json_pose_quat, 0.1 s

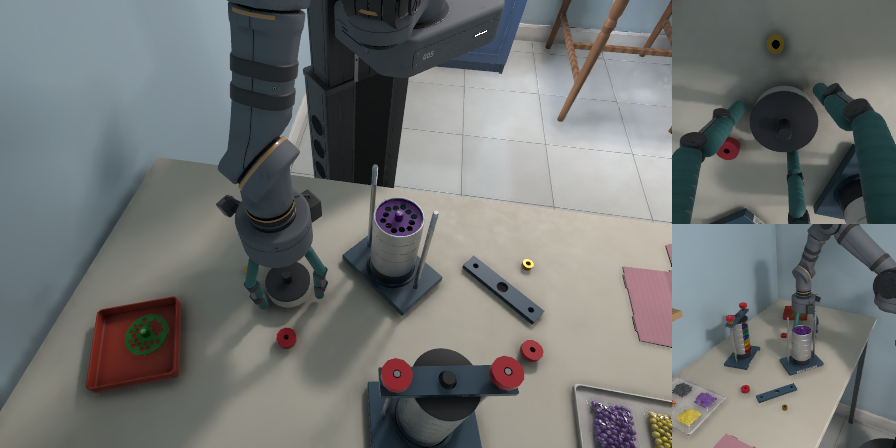R 334 -438 22, 0 0 -100, -93 36 0, 93. Base. Camera 668 -539 657, -50 30 -81, 54 84 -2
{"arm": {"position": [0.334, -0.438, 0.022], "rotation": [0.001, 0.564, -0.826, -0.001], "gripper": 0.093}, "base": [0.000, 0.000, 0.000]}

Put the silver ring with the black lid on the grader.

{"arm": {"rotation": [0.001, 0.564, -0.826, 0.000], "gripper": 0.064}}
